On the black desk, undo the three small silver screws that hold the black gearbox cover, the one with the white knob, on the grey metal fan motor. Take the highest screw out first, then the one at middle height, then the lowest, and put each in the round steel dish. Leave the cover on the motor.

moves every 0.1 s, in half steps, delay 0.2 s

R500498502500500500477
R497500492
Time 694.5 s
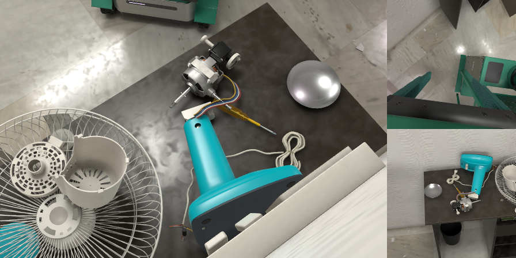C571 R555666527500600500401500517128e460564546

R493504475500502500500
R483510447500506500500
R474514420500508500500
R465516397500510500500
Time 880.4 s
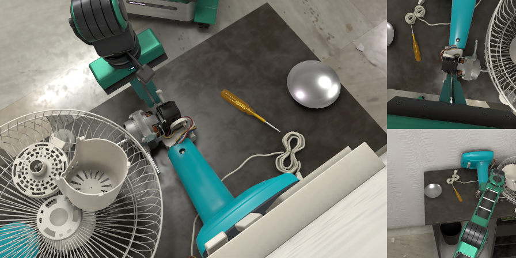C571 R474710340520598493415514448005e444625449

R499486504
R497476504
R497464506
R501450506498500500500
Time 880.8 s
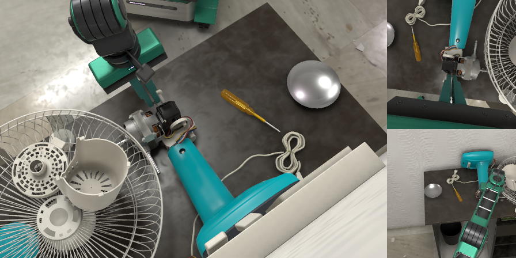C571 R474709340520598493415514448005e444625449

R513444506496500501500
R539458511496500503500
R568478517496500503500
R596498523494498503500
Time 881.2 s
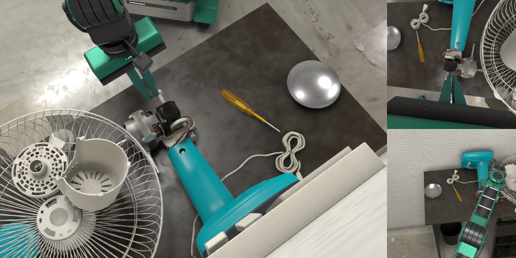C571 R476699340519598491415512448005e446621451

R613512527494498503500
R621520528494500501500
R617520528494500501500
R623518528494500501500
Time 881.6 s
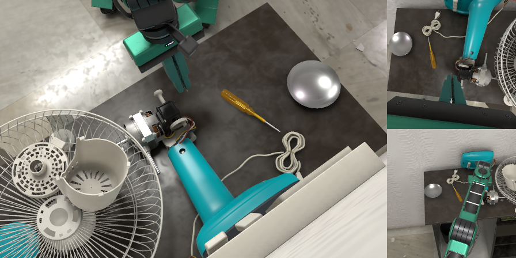C571 R493699344518598488416509447005e455617454

R621520528494500503500
R621520528494500503500
R619520530494500503500
R621520528494498501500
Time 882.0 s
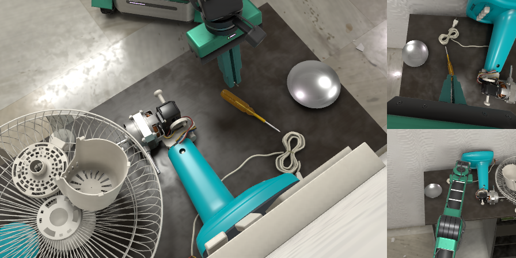C571 R522704350516597484415505447005e474619458

R617522528494498501500
R606526526494500501500
R588532524496500501500
R554540515
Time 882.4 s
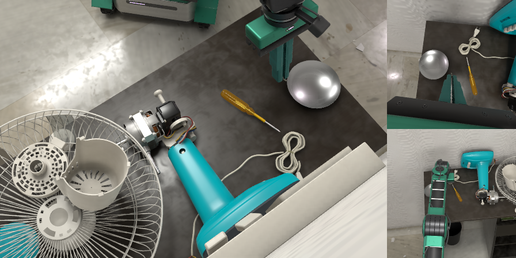C571 R545708355515597481416502446005e486624460

R531548510498500500500
R511544506
R503538506
R497524504
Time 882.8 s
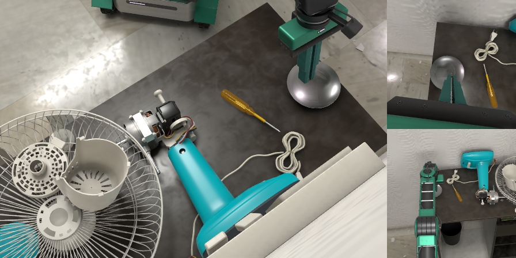C571 R558717357514597479416500446005e495632461

R499512504
hold
hold
hold
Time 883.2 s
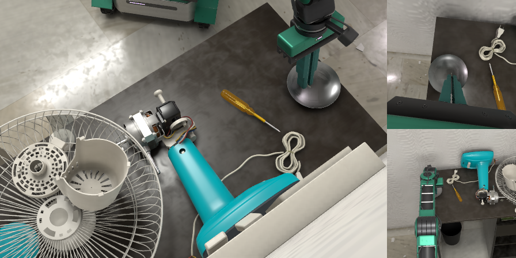C571 R558723357514597478416500446005e495634461

R499498504500500500511
hold
hold
hold
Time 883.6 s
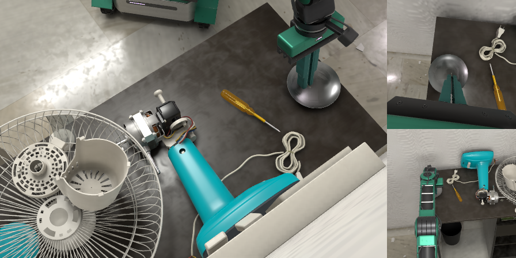C571 R558723357514597478416500446005e495634461

hold
hold
hold
hold
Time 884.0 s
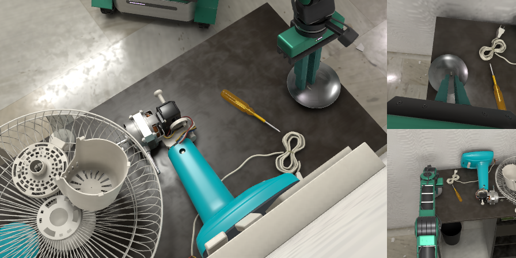C571 R558723357514597478416500446016e495634461

R499486504
R497472504
R494452503498498500500
R484442502498496500520
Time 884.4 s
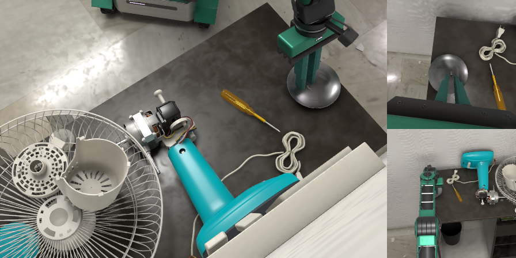C571 R558723357514597478416500446016e495634461

R460444495496490497500
R433456487495484495500
R408464480493478493500
R398474480493476491500
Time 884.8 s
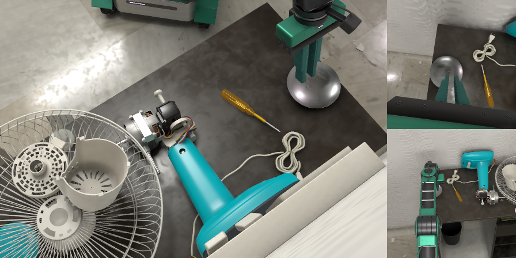C571 R555712357515596477418500443025e492627462

R390478477493474491500
R392478478491474493500
R410488482493478493500
R429498489495482493500
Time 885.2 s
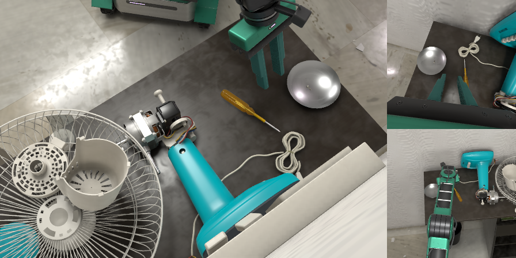C571 R530706350526593475431500428036e468612461

R454510494497488496500
R478510499
R494508501
hold
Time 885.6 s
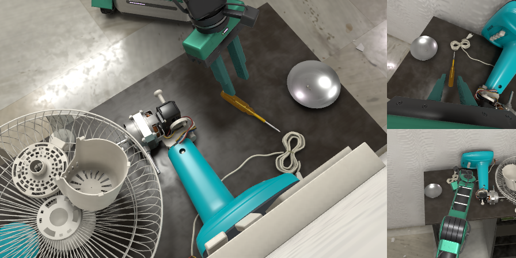C571 R517706348532591475439500421036e460610460

hold
hold
R504506503
R506516501
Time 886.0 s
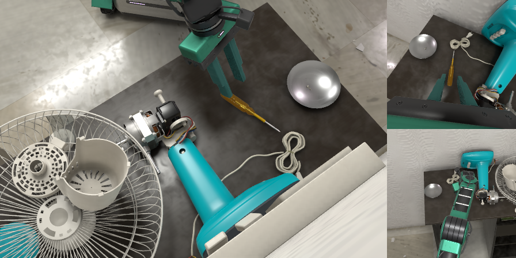C571 R517707347533591475439500421036e459610460

R508532499
R508542497
R509550495
R508546497500498502500
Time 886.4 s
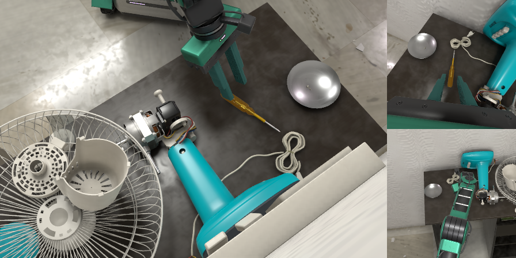C571 R518711347532591475439500421036e460612458

R506538499
R504530503
R502518502
R502510502
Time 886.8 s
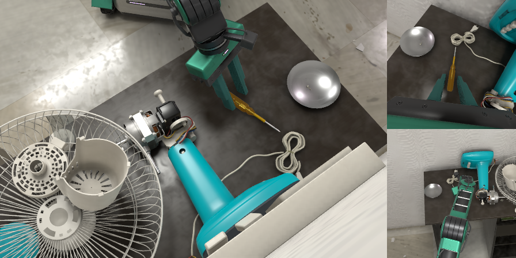C571 R519721346532592476440500420036e463618455

hold
R501500504
R501498504500500500464
hold
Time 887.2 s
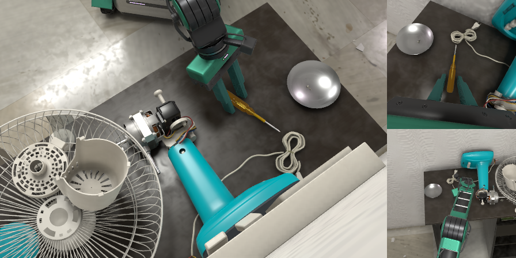C571 R519724346532592476440500420036e463619455

hold
hold
hold
hold
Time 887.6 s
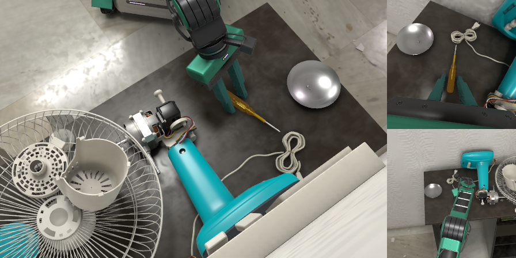C571 R519724346532592476440500420020e463619455

hold
hold
R500490502
R499478504
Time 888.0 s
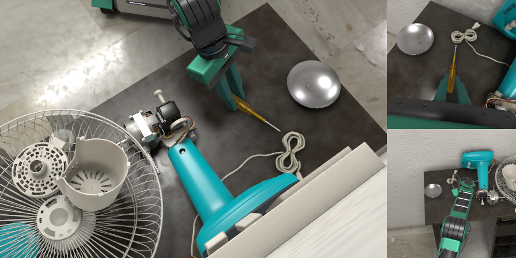C571 R519724346532592476440500420020e463619455

R495462507500502500500
R484454516500504500500
R463454533500506500500
R441462551500510500500e459456521
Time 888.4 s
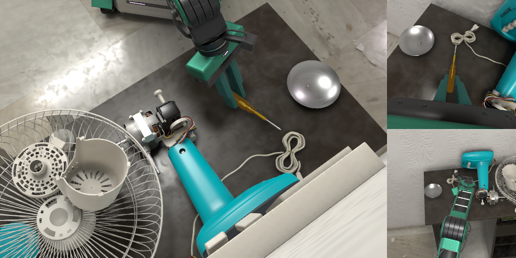C571 R519721346532592476439500420020e462617456

R425468563502514500500
R414472569502516502500
R411472575502516502500
R411474575502516502500
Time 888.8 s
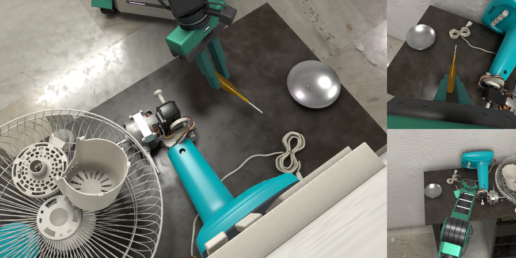C571 R505712357530592473432500426020e453598469

R409474575502516500500
R408474573502516500500
R411480561504516503500
R416490543504516503500
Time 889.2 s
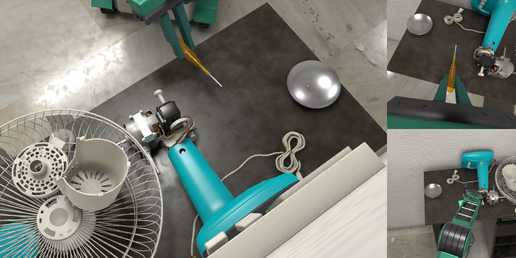C571 R488707371526592470425500434020e447587480

R419502516502516502500
R429514487502514500500
R452520467502510500500
R475516460500506500500
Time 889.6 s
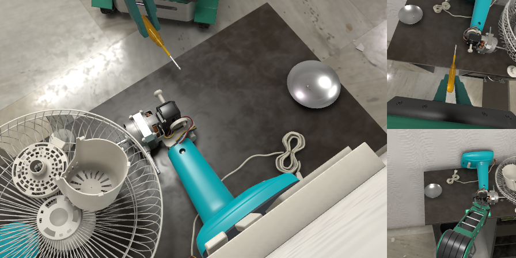C571 R470705379522592468418500443020e441580489

R501512460
R517508464
R520504472
R513500481
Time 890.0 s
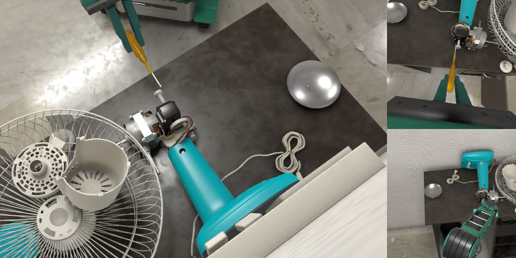C571 R463709371520593468415500448020e439585482

hold
R502498498
hold
hold
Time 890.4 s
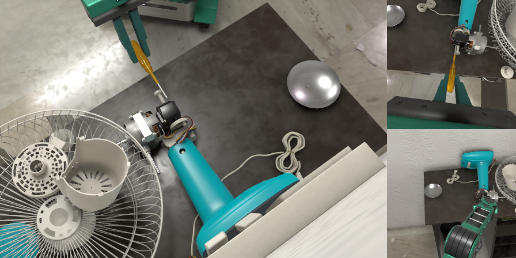C571 R466710367520593468415500448020e440588479

hold
R507504509500502502500
R511512511
R511514510
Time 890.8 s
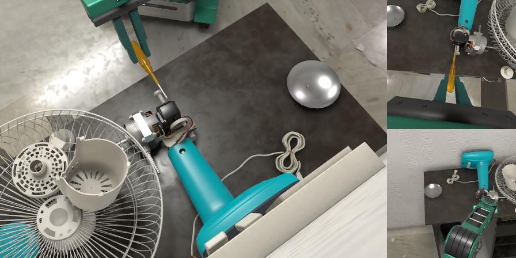C571 R466710367520593468415500448020e440588479

R504514503
R502506498
R502500498
R502496500
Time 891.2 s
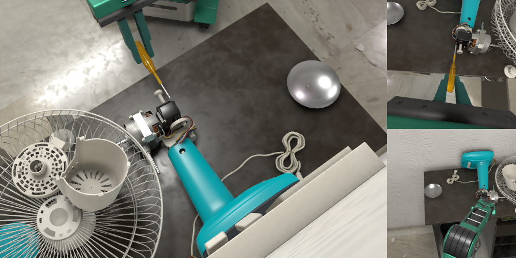C571 R468714368519593468414499448020e442588478

hold
hold
R502498500
R502498498500498498500
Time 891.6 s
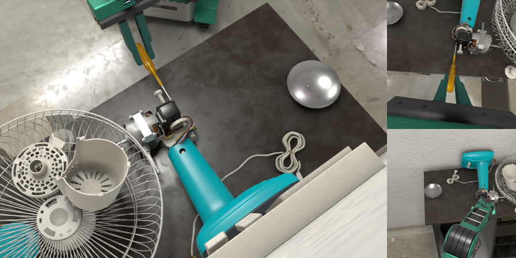C571 R468714367519593468414499448020e442589477

R502498498
hold
R504498501
R504498499
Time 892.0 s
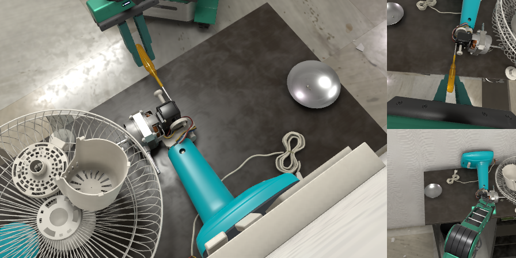C571 R468714367520593468415500448020e441589477

R504498497
R504498497
hold
hold
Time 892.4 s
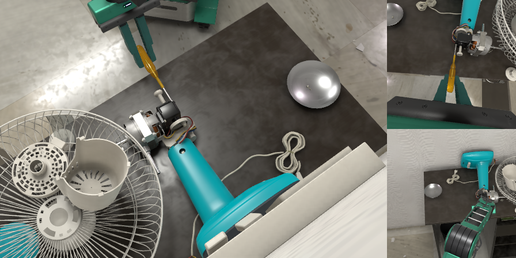C571 R469714366520593468415500448020e442590476

R502496500
hold
R502498500500500502500
R504496499492502513500
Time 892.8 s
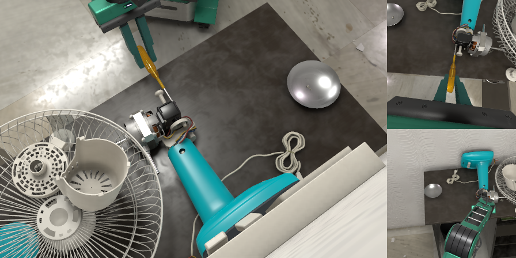C571 R469714366520593468415500448020e442590476

R506496497484502526500
R506496497476502541500
R503496494467498554500
R503496494464498560500
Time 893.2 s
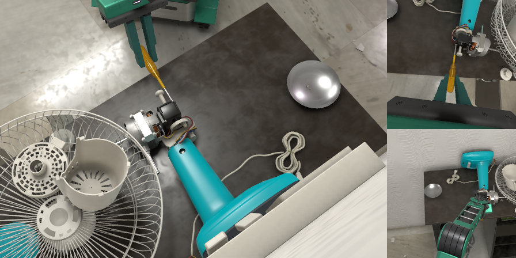C571 R469714366508592462415486449020e448588478

R503494494462496562500
R503494494463496564500
R503494494464496562500
R503494494463496564500
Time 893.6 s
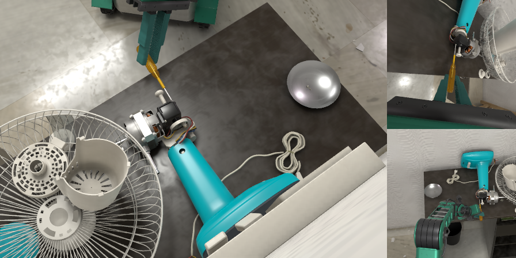C571 R469714365468572438434436460020e477592483

R503494494463496564500
R503494494464496562500
R503494496466496560500
R504492497471498553500
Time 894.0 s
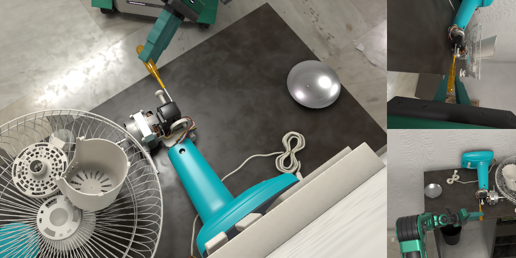C571 R469713365447539424465409477020e497607482

R504494497479498538500
R504494497489498521500
hold
hold
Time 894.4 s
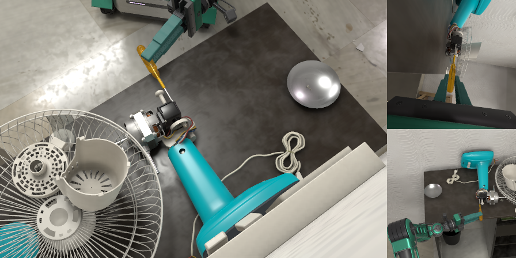C571 R469713365441506420496400495020e517633479

hold
R500498500
R497498506500498498500
R497498508506500487500
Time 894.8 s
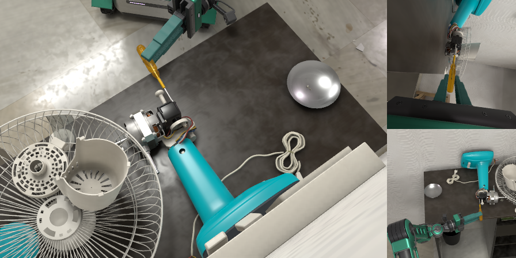C571 R469713365441505420498400495020e518635479

R499498506516500474500
R497498504526502455500e427394502
R497500504534502442500
R503500506539502435500
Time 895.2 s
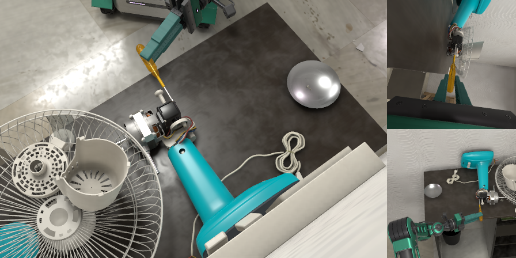C571 R468713366443524421479403485020e510620481

R501498504541502431500
R503498504541500431500
R504498503541500431500
R506498503539500431500
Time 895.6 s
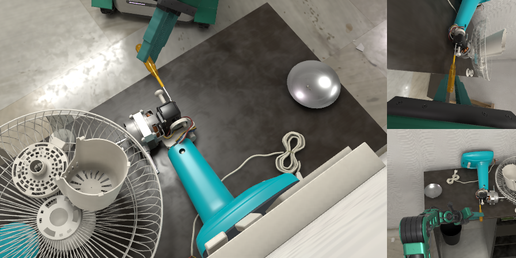C571 R468714366460562433443426465020e489599484

R502496502539500431500
R501496504539500431500
R501498504539500433500
R499500504539500433500
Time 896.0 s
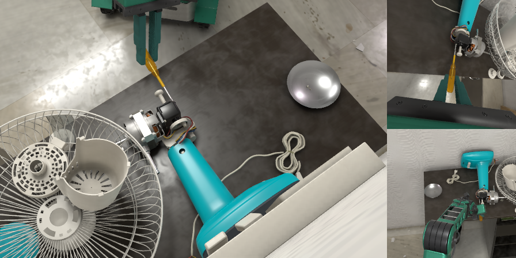C571 R469714366497589455417473451020e460587483

R501498504537500432500
R499498504537502432500
R497500504539502433500
R497500504537500434500
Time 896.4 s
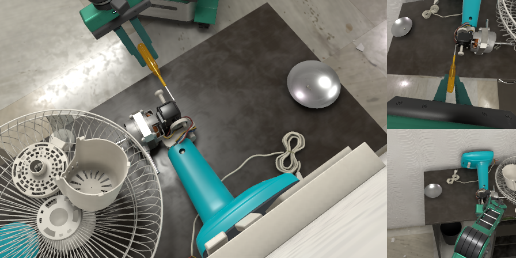C571 R471713367540589480417527452020e434594472

R496498503534502440500
R498498502532502444500
R500498502529502445500
R497500504529502445500
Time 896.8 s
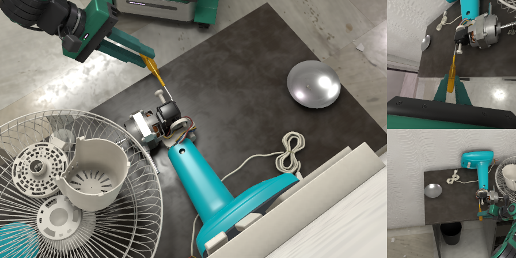C571 R470713367574567500437570465020e403619459

R499498504531502446500
R501498504531502448500
R499502504529502447500e481720493
R499500504527504451500e496694503
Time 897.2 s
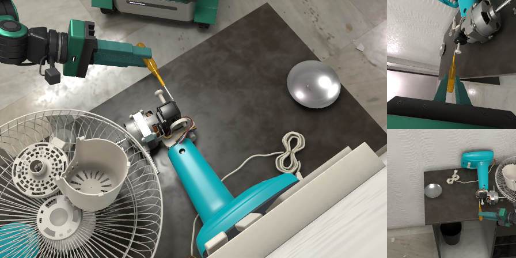C571 R471712367595529512472595486020e381665452

R499500504524502457500e514666504
R501496504516502472500e526616499
Re529568494
hold
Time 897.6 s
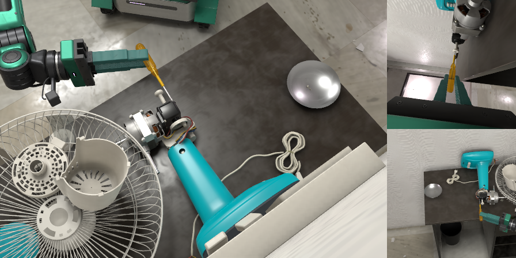C571 R470712367599499512501600503020e378693455

hold
hold
hold
hold
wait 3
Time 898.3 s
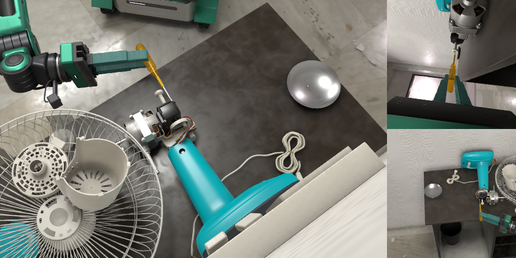C571 R470712367599498512502600504020e378694455

R503496504500498500500
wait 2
R502496502
hold
R504496503
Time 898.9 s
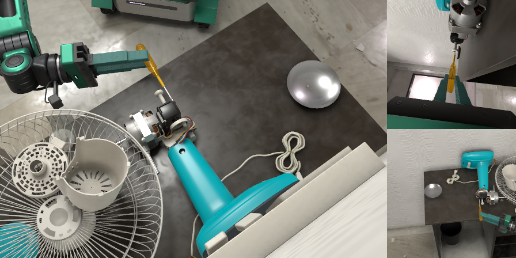C571 R471712367599497513502600504020e379694455

R506496501
R506496497
hold
hold
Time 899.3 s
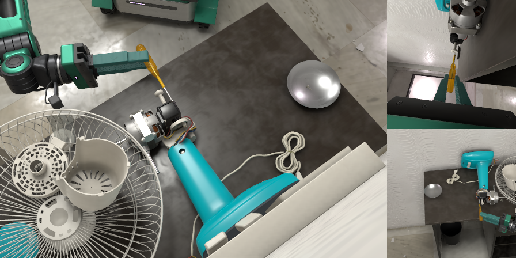C571 R471713367599498513502600504020e380695454

hold
R506496499490500513500
R504498499482500526500
R506496499477500539500
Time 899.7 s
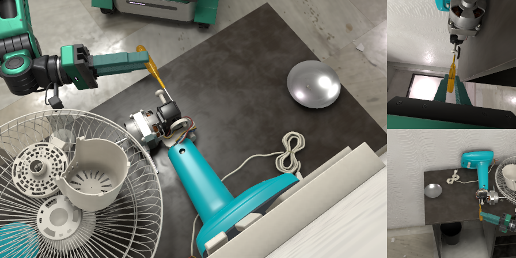C571 R471713366599499513501600503020e380692454

R506498497472500547500
R504496497469500550500
R504496497469500552500
R504496497467500552500
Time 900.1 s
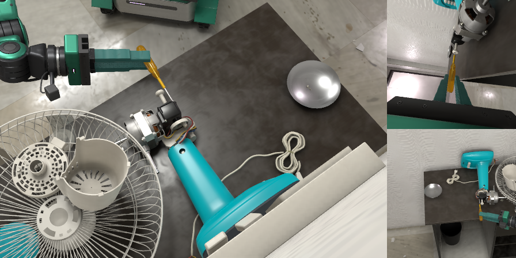C571 R471713366596524512477597489020e380671453

R504498497467498552500
R503498496467498552500
R503496494467498554500
R503496494464498558500
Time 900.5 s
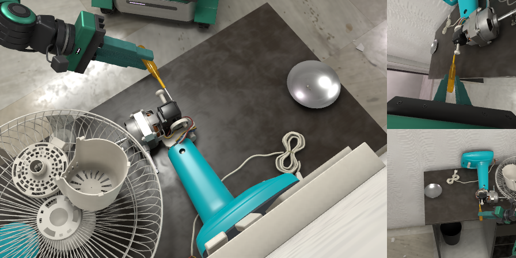C571 R471714366581559504445577469020e392633455

R503496494464498560500
R503496494462498562500
R503496494459496563500
R501496494462496562500
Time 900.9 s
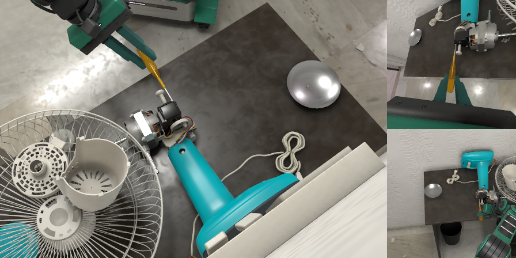C571 R470714366546587484419535453020e428597469

R501494494461496563500
R501494494461496563500
R503494494461496563500
R501494494461494563500
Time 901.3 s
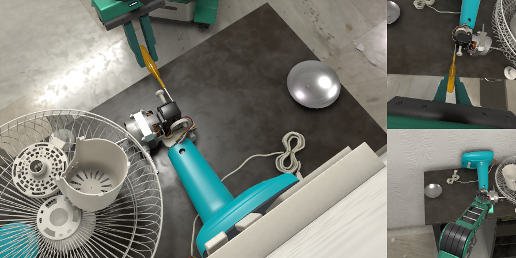C571 R470714366505592460415483450020e456587481

R501494494464494562500
R503494494463496564500
R503494496461496563500
R503494496461496563500
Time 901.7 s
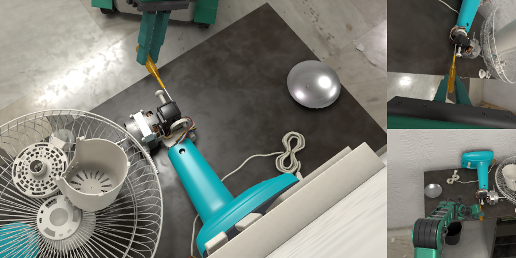C571 R469714366472575441431441458020e475591484

R503494496463496564500
R503494496463496564500
R504494497468496558500
R504494497476498545500e579646484
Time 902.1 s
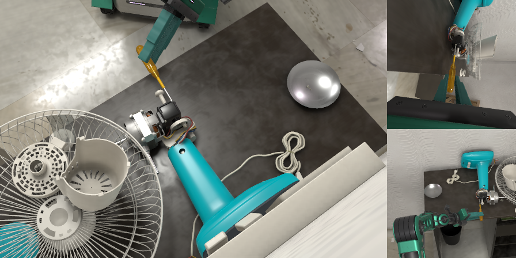C571 R469713365447539424466409477020e503610483

R504494497486498528500e550604490
Re519558490
hold
hold
